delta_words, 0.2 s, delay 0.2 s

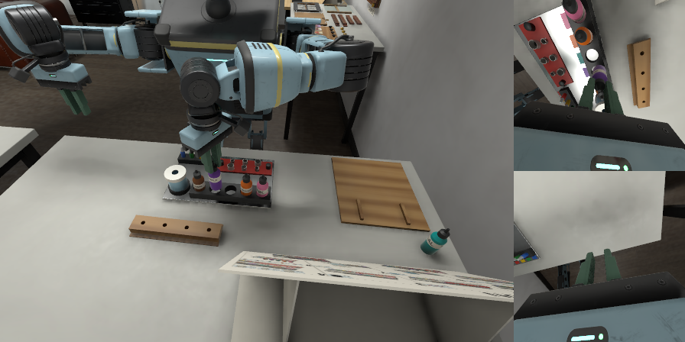R -483 374 602, 0 100 -1, -99 0 15, 19. L -100 415 430, 1 100 -1, -58 0 -82, 18. Base. Camera 543, 1 71 70, 100 -2 0

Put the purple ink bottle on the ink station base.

R right 0 L left 6 down 7 away 10 tipaway 0 close 18 B500500500
